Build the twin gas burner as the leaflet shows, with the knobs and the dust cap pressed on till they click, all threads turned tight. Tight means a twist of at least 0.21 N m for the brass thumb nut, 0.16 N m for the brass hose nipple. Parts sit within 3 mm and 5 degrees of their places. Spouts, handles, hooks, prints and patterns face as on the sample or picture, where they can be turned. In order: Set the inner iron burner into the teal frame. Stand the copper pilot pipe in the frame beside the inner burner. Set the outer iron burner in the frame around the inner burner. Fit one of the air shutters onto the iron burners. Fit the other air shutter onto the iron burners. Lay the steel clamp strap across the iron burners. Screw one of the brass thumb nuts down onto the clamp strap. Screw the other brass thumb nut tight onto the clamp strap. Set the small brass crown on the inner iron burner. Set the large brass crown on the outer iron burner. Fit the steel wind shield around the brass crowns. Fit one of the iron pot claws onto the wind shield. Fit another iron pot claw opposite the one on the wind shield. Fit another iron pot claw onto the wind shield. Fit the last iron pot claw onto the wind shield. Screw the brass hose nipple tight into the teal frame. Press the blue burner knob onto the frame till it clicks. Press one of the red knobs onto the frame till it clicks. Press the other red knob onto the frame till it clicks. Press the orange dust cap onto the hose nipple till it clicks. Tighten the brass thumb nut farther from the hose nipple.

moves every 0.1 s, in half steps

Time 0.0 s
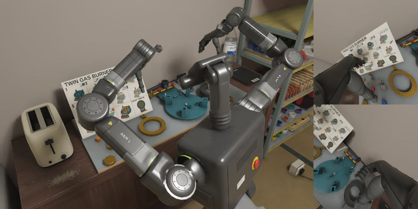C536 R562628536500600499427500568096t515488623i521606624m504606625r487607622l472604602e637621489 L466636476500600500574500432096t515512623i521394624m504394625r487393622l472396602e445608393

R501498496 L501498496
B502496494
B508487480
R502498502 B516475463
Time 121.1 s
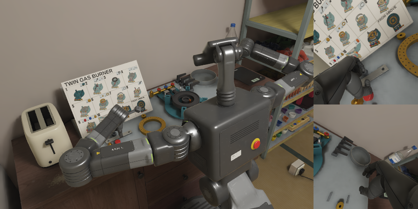C536 R594670558499600500471500596033t515523624i524571626m507571625r490540566l479539560e670645502 L440700470500600500553500415016t517475607i517432607m507456575r491460566l479461560e429646373

L500492498t500501499
L500492498
L500492500
L498492500
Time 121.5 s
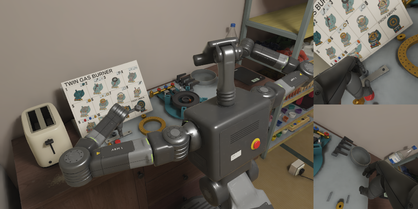C536 R594670558499600500471500596033t515523624i524571626m507571625r490540566l479539560e670645502 L440699470500600500553500415016t517475606i517431608m507456575r491460566l479461560e429646373

L498494500
hold
hold
hold
L502512498
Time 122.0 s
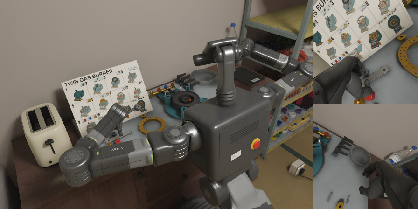C536 R594670558499600500471500596033t515523624i524571626m507571625r490540566l479539560e670645502 L440698470500600500553500415016t517475606i517431608m507456575r491460566l479461560e429646373

L502528498
L502536498
L500538498
L500534498
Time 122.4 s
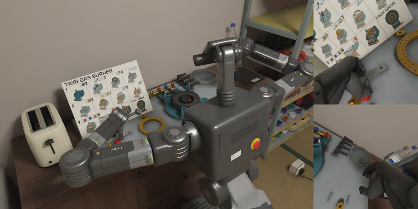C536 R594670558499600500471500596033t515523624i524571626m507571625r490540566l479539560e670645502 L441705469500600500553500415016t517475606i517431608m507456575r491460566l479461560e429648373

L500530498
L500522498
Lt500497500i500501502
L494512497496498497500t500495500i500503501
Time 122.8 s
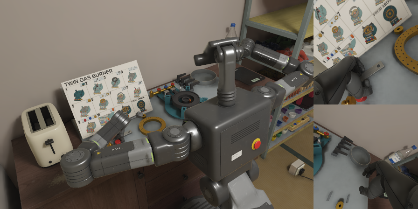C536 R594670558499600500471500596033t515523624i524571626m507571625r490540566l479539560e670645502 L441709470499600501553501415015t517475606i517432607m507456575r491460566l479461560e429649374

Li500504500
Li500504501
Li500504501
Lt500503500i500505500
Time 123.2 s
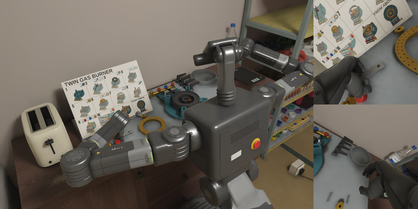C536 R594670558499600500471500596033t515523624i524571626m507571625r490540566l479539560e670645502 L441709470500600500553500415010t517471607i518435608m507456575r491460566l479461560e429649374

Li500505500
Lt500499499i500501499
Lt501495499i501503499m500500498r499500499l500500498
Lt501493498i501505498m500500497r500500497l500500497
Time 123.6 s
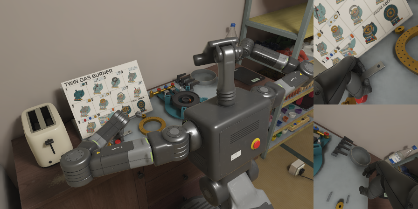C536 R594670558499600500471500596033t515523624i524571626m507571625r490540566l479539560e670645502 L441709470500600500553500415009t517471606i518436607m507456573r490460565l479460559e428649374

L499500494m500500497r500500497
L499488494m500500497r500500497l501500497
L499474496m500500497r500500497
L496462497i500506498m500500497r500500497l501499498
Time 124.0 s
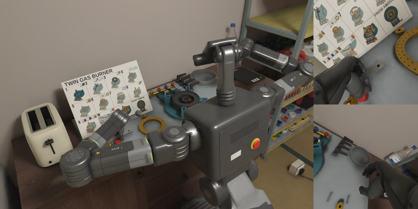C536 R594670558499600500471500596033t515523624i524571626m507571625r490540566l479539560e670645502 L441706470500600499553499415008t518470606i518437608m507456569r490460561l479460555e429648374

L496458497t500496498i500506497m500500497r500500497l500500498
L500472498i501506498m500500497l500500498
Lt500498499i501504499m500500497r500499498l500500498
L500496500t500497499i501504498l500499499
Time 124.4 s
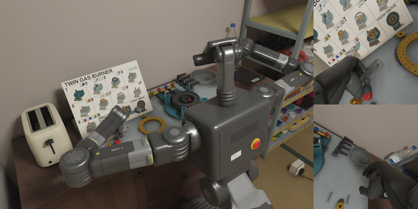C536 R594670558499600500471500596033t515523624i524571626m507571625r490540566l479539560e670645502 L441702469500600500553499415008t518470606i518437608m507456566r491460558l479460553e429647373

L500496500i501505498l500499499
Lt500496498i501505497m500499499r499499499l500499499
R501504494500498498500t500498500i500503500m500502500 L500488498t500495498i500504499m500499498l500499499
R505516485500492498500 L502470500r500499499
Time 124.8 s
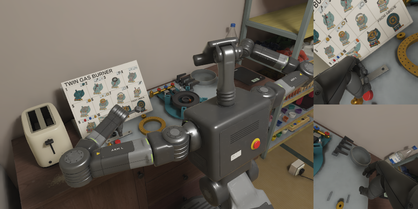C536 R594671557500600500470500595035t515522624i524572626m507572625r490540566l479539560e670645502 L441700469500600500553500415001t518465604i519443606m507455564r490459557l478458552e429647373

R507530473500482500500t500498500 L510448510t500499502i500502503m500501510r500501509l501502508
R511544459500474500500 L526428527t500499502i500502502
R512550453500470500500 L543432544500500502500t500498501i500503501e486470569
R509536469500478500500e521506459 L534460536t500497501i501505500
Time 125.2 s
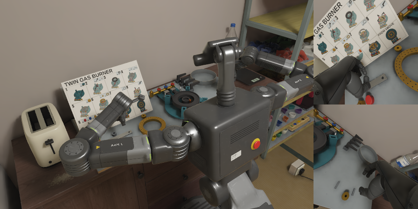C536 R596680549500600500453500588037t515521624i524573626m507573625r490540566l479539560e675646493 L447688476500600500553500415000t518463606i519446608m507456574r490460566l479461560e427643381

R504514489e507508485 L516488515t500497500
Lt500496500
Lt500496500
Lt500500499i500502499
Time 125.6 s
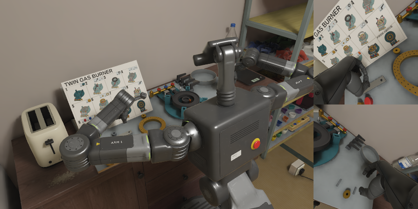C536 R596680549500600500452500587038t515521624i524573626m507573625r490540566l479539560e676647490 L447687476499600500553500415000t518460607i520448609m507456574r490460566l479461560e427642384

L500500500t500498498i500504498m500500498r500500498l500500498
Lm500500497r500500497l500500497
L498500498t500498499i500502499r500500498l500500498
L493502493t500503501i499496500m500501500
L488508488t500510501i499487500m499500502r500500502l500500502
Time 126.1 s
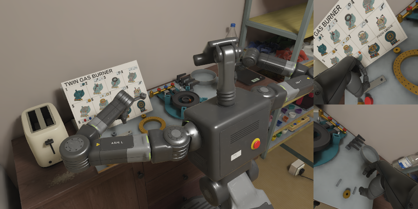C536 R596680549500600500452500588038t515521624i524573626m507573625r490540566l479539560e676647490 L447688476500600500553500415000t517462607i519447608m507457572r490460564l479461558e427642383

L483520481t500513501i498483500
L479530478t500511501m500500502r500500502
L478536476t500506500
L477538478t500502499
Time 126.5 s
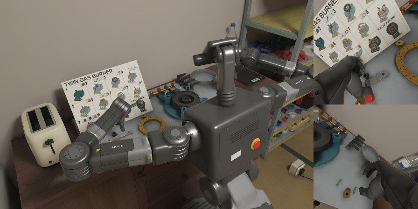C536 R596680549500600500452500588038t515521624i524573626m507573625r490540566l479539560e676647490 L442694471500600500553500415016t517475607i517431608m506457574r490460566l479461559e428645377

L483532483t500501499
L488524490
L495510495
L498502498500502500500
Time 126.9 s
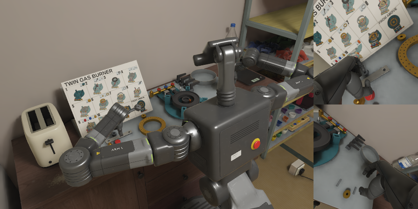C536 R596680549500600500452500588038t515521624i524573626m507573625r490540566l479539560e676647490 L440698469500600500553500415016t517475607i517431608m506457574r490460566l479461559e429646373

hold
hold
L500512500
L500526500
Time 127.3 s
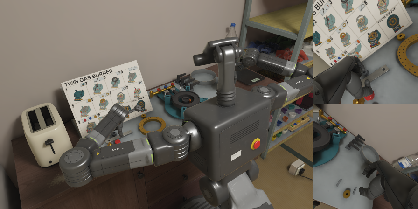C536 R596680549500600500452500588038t515521624i524573626m507573625r490540566l479539560e676647490 L441700469500600500552500415016t517475607i517431608m506457574r490460566l479461559e429646373

L502536500
L502538500
L500536500
L500528498
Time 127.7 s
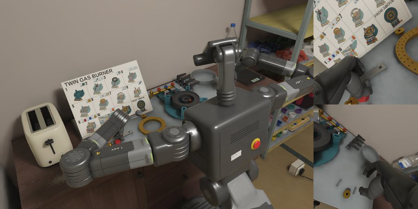C536 R596680549500600500452500588038t515521624i524573626m507573625r490540566l479539560e676647490 L441707470499600500552501415016t517475607i518433607m506457574r490460566l479461559e429648374

L501520496500500498500
L496514497t500497500i500502501
Lt500495500i500504501
Li500504500
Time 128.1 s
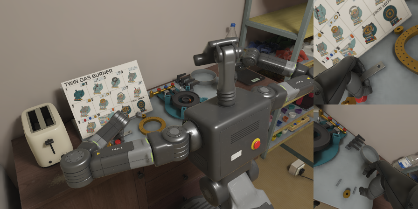C536 R596680549500600500452500588038t515521624i524573626m507573625r490540566l479539560e676647490 L441709470500600501552501415012t517472607i518434608m506457574r490460566l479461559e429649374

Lt500496500i500505500
L499504496t500502500
Li501505500
Lt500501500i500501500
Lt500498499i500502499m500500499r500500499l500500499
Lt500495498i500504498m500500497r500500497l500500497
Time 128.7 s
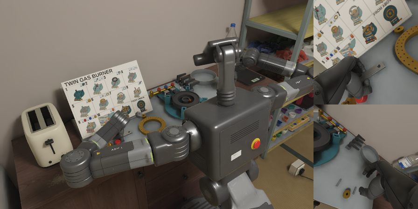C536 R596680549500600500452500588038t515521624i524573626m507573625r490540566l479539560e676647490 L441709470500600501552501415011t517472606i518436607m506457574r490460566l478461559e429649374

Lt500495498i500505498l501500497
L499500496m500500497r500500497
L499488496i501505499m500500497r500500497l501499498
L499472496m500500497l501500498
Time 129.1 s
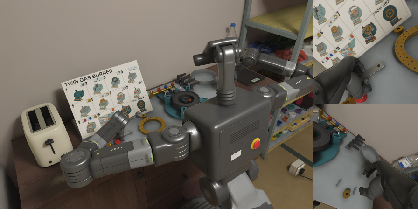C536 R596680549500600500452500588038t515521624i524573626m507573625r490540566l479539560e676647490 L441708470500600500552500415008t517470605i518436607m507456570r490460562l479460556e429649374

L498460498t501497499i501506498m500500497r500500497l500500498
L498458498t501496499i501507498m500500497l500500498
L500474498t500498499i500505498m500500497r500499497l500500498
L498486500l500499498
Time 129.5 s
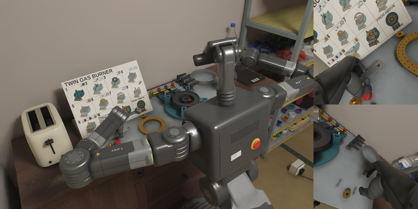C536 R596680549500600500452500588038t515521624i524573626m507573625r490540566l479539560e676647491 L441702469500600500552500415008t518470606i518437608m507456566r490460559l479460553e429647373

L500496500m500499498l500499499
Lt500497498r500498499
Lt499496498i501506497l500499499
Lm500500499
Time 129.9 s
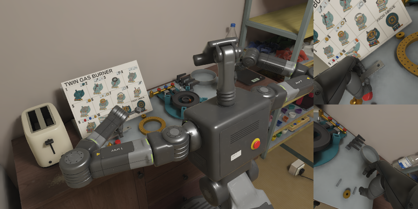C536 R596680549500600500452500588038t515521624i524573626m507573625r490540566l479539560e676647490 L441702469500600500552500415009t518470606i518437608m507455564r490458557l478459552e429647373

R500500498 L500494500r499499499
R501502492500494500500 L500478500
R505510483500488500500 L503456505
R510536467500478500500 L517434517e494476525
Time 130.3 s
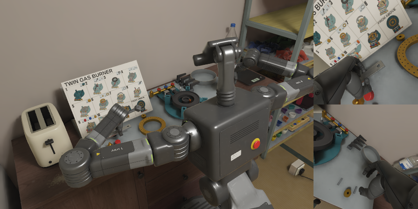C536 R596681547500600500448500585038t515521624i524573626m507573625r490540566l479539560e677647489 L441698470500600500552500415009t517470607i518437608m507456563r490457556l478458551e429647373

R512560455500470500500 L537424535
R511562459500472500500 L557440557
R509546473500482502500 L570466573498500502500
R504524489 L575486580
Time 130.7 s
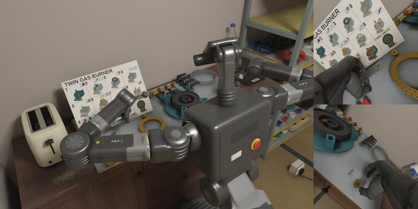C536 R599693539500600500434500575038t515521624i524574626m507573625r490540566l479539560e681646479 L451686480500600500552500415009t517470607i518437608m507456563r490457556l478458551e426641390

R500508498500498500500 L577492581e506478629
L577494581e516478627
L577494581500500502500e527480626
L579494581e536484622
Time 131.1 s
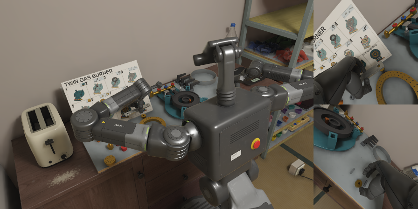C536 R599694539500600500433500574038t515521624i524574626m507573625r490540566l479539560e681646478 L467685498499600499552500415009t517470607i518437608m507456563r490457556l478458551e429637416

L578494579e545488615
L576494578502500502500e552490609
L573494580e557492601
L573492582e563494594
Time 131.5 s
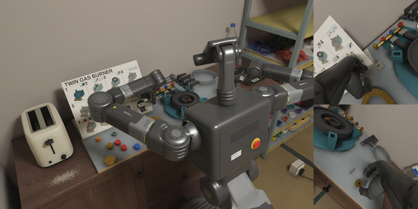C536 R599694539500600500433500574038t515521624i524574626m507573625r490540566l479539560e681646478 L483685515498600499552500415009t517470607i518437608m507456563r490457556l478458551e439635440

L571492581500500500500e572492590
L571492583500500502500
L570492585
L570492585
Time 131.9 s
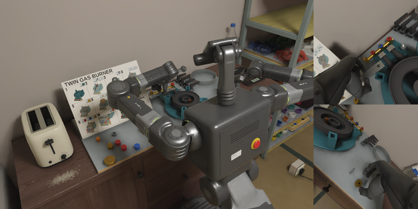C536 R599694539500600500433500574038t515521624i524574626m507573625r490540566l479539560e681646478 L498684533497600498553500415009t517470607i518437608m507456563r490457556l478458551e454634457

L568494585502502502500
L565502582e595506559
L558514573e591510550
L536530547e560518531
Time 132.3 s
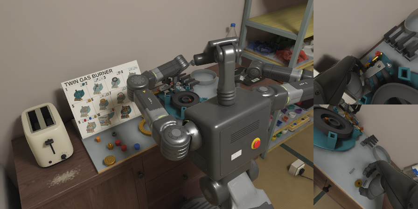C536 R599694539500600500433500574038t515521624i524574626m507573625r490540566l479539560e681646478 L512685550496600497552500415009t517470607i518437608m507456563r490457556l478458551e473635470

L515538521
L499524504502500500500
hold
hold
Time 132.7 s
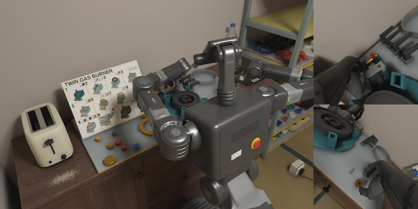C536 R599694539500600500433500574038t515521624i524574626m507573625r490540566l479539560e681646479 L514691553495600498552500415009t517470607i518437608m507456563r490457556l478458551e477639472

hold
hold
hold
hold
R499496496 L497496495
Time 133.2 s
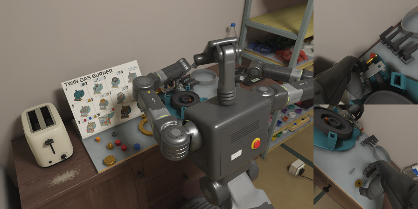C536 R599694539500600500433500574038t515521624i524574626m507573625r490540566l479539560e681646478 L514691553495600498552501415009t517470607i518437608m507456563r490457556l478458551e476639472

hold
hold
hold
L503504496501498496500
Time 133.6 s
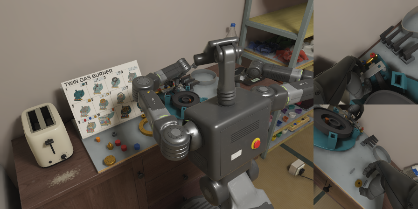C536 R599694539500600500433500574038t515521624i524574626m507573625r490540566l479539560e681646478 L513691553495600498552501415009t517470607i518437608m507456563r490457556l478458551e476639472

L503514496503496492500
L501520496503496492500
L500520498e500524502
L500520498e502528502
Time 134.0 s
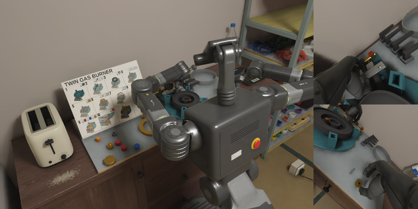C536 R599694539500600500433500574038t515521624i524574626m507573625r490540566l479539560e681646478 L514695553500600499554500416009t517470607i518437608m507456563r490457556l478458551e475642471

L500520498e504528503
hold
L501504496
hold
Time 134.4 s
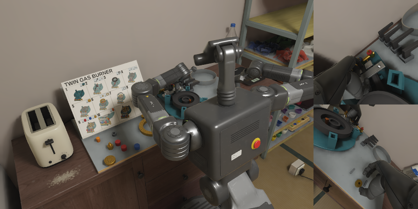C536 R599694539500600500433500574038t515521624i524574626m507573625r490540566l479539560e681646478 L514697553500600499554499416008t517470606i518437608m507456563r490457556l478458551e475646472

hold
L500502498500502500500t500498499i501504498
Lt500500501i500501500
L501500496502502500500t500501500i500499500
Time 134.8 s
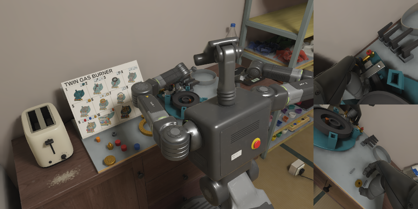C536 R599694539500600500433500574038t515521624i524574626m507573625r490540566l479539560e681646478 L514697553500600499553499415009t517470606i518436608m507456563r490457556l478458551e475646472

Lt500502500i500498500
Lt500504500i500498499
L501498496t500505501i500497500
L501486496t500505501
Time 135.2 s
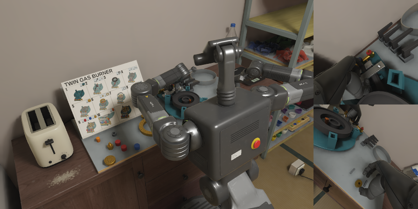C536 R599694539500600500433500574038t515521624i524574626m507573625r490540566l479539560e681646478 L514697553500600499553499415012t517472606i518433608m507456563r490457556l478458551e474646471

L501472496500498502500t500505501
L501462494t500505501
L503462494
L503476494t499505500
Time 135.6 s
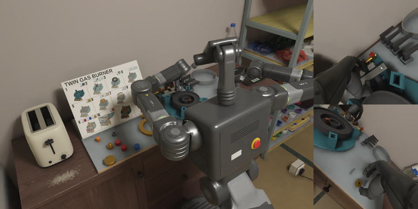C536 R599694539500600500433500574038t515521624i524574626m507573625r490540566l479539560e681646478 L514691553499600499553500415017t517476607i518432608m507456563r490457556l478458551e475643471

R498498498 L500488498t500500499m500501503r500501502l500501501
Lt500498500m500500506r500500504l500500503
Li500499499m500500506r500501504l500501503
Lm500500506l501503504
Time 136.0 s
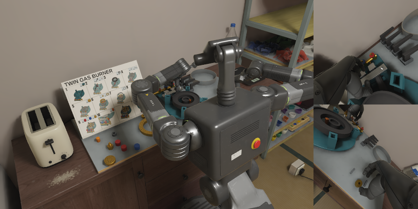C536 R599694539500600500433500574038t515521624i524574626m507573625r490540566l479539560e681646478 L514691553499600499553500415016t517475607i518432608m507456570r490458560l478459554e475643472

R498504498 L499488496m500501505r501503504l501502504
R498516498 L497470493l501501503
R498526498 L483456479502502500500r500501503
R498532498 L466454453500504498500l500500502
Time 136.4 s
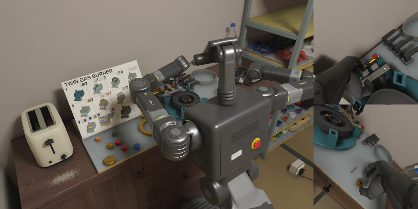C536 R599698539500600500433500574038t515521624i524574626m507573625r490540566l479539560e681646479 L512685550499600500553500415015t517475607i518431607m507457574r490460564l479461558e473640471

R499532496t500505500i500494500m500494500 L447460430500506498500r500500502e422476456
R499528496500498500500m500490500 L437472418500508500500r500500502e412482444
R498518498t500505500i500494500m500495500 L436482414500508500500e414488436
R500508498500500500500t500504500i500494500m500495500 L436484412498508500500
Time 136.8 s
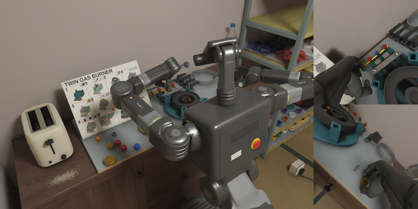C536 R599704539500600500433500574025t515526624i524567626m507566625r490540566l479539560e681646479 L500680534499600500548501412016t517475607i518431607m507457574r490460566l478461559e456637459

R500500498t500504500 L436484412498508500500
Rt500501500m500499500 L436486412498508500500
Rt501507498i499497499m500496498r500500499l500500499 L436486412498508500500
Rt501515496i499493498m499493497r500500497l501500497 L436484414500508500500e437498408
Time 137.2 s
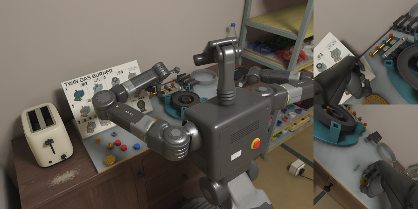C536 R599704539500600500433500574020t515528624i523563625m507564625r490540565l479539559e681645479 L487677516499600500543500410016t517475607i518431607m507457574r490460566l478461559e440637442

R500490498t502521494i499491497m499490496 L436484414500508500500e442498401
R498476498t501516495i499493497m499491496r500500497l501501497 L434484413498508500500e449500396
R498464498t500513496i499493498m500491497r500500497l501500497 L436484414498508500500e456502391
R498462500r500500497l500500498e503508496 L436486414498508500500
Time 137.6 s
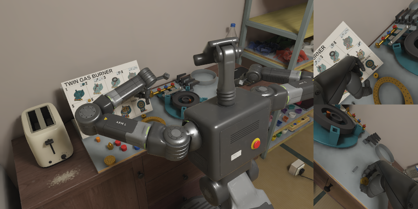C536 R599699539500600500433500574019t516529624i524562625m506564625r490540561l479539555e681646479 L474674498499600500538500407016t517475607i518431607m507457574r490460566l478461559e430637421

R500468500t500514496r500500497l500500498 L436484414500508500500
Rt500517495i499493498m500490496r500501497l500500498 L436484414500508498500
Rt501519494i498492497m500489496l500501498 L436484414498508498500
R498498498t501520494i498491497r500501498l500501498 L438486416498508500500
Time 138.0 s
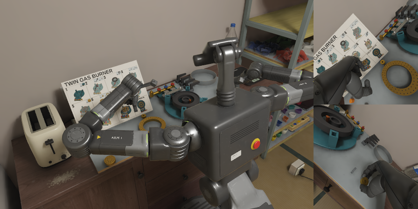C536 R599696539500600500433500574018t515529624i523561625m507564625r490541558l479540553e681647478 L461671480500600500532500405016t517475607i518431607m507457574r490460566l478461559e426640395

L444488427500508500500
Ri499492497m499489495r499501499l500501499 L459490444
R500498500 L475494467
Rt500517495i499493498m499490496r499501499l500501499 L490496488
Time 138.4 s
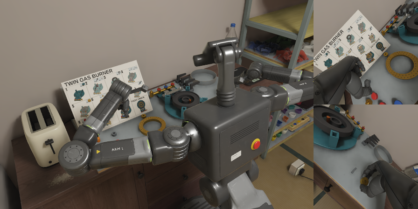C536 R599696539500600500433500574018t515529624i524561625m506564625r490542557l478541551e681647478 L454669470500600501530501405016t517475607i518431607m507457574r490460566l478461559e428642378

Rr500501499
Ri499494498r500501499
Rt500516495m500491496 L498500500
L498500500500502500500
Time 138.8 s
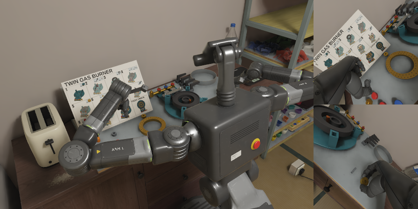C536 R599696539500600500433500574018t515529624i524561625m506564625r490543556l478541551e681647478 L454669470500600500530500404016t517475607i518431607m507457574r490460566l478461559e428642378

Rt500515495
Rt500516495
R500500502t500517495m499490496
Rt501520494i499492498m499489496
hold
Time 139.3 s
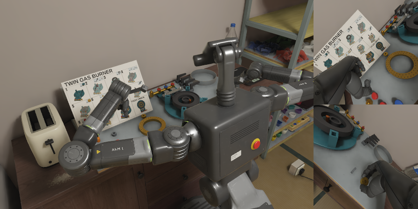C536 R599696539500600500433500574018t515529624i524561625m506564625r490543556l478541551e681647479 L454669470500600500529500404016t517475607i518431607m507457574r490460566l478461559e428642378

Rm500488495
Rt500518494i498493497m500489495
R498494500t500515496i498494498m500491496
R498478500t500513496i499495498
